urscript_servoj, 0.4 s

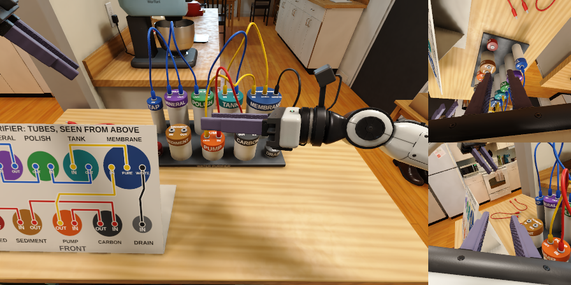R joints 68 55 -74 117 114 -18 -12, 483 3 261, 33 93 -19, 84 -38 -39, 44. L joints 115 49 -98 56 124 -89 127, 595 325 323, 24 -48 -85, 90 44 0, 32. Torso joints 375. Base. Head 0 43. Camera 153 0 509, 73 0 -68, 0 -100 0
servoj([1.1938, 0.9617, -1.2855, 2.0429, 1.9860, -0.3222, -0.2159]) # right
rq_move(168) # right
servoj([2.0015, 0.8570, -1.7120, 0.9737, 2.1635, -1.5541, 2.2135]) # left
rq_move(192) # left
set_torso([0.375])
set_base([0.000, 0.000, 0.0000])
set_head([0.0008, 0.7512])

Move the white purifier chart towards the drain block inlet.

servoj([0.8631, 0.6673, -1.0072, 1.8169, 2.3074, -0.6024, -0.6876]) # right
servoj([1.8599, 0.9886, -1.6699, 1.0917, 2.1490, -1.1299, 2.4225]) # left
set_base([0.000, 0.000, -0.0003])
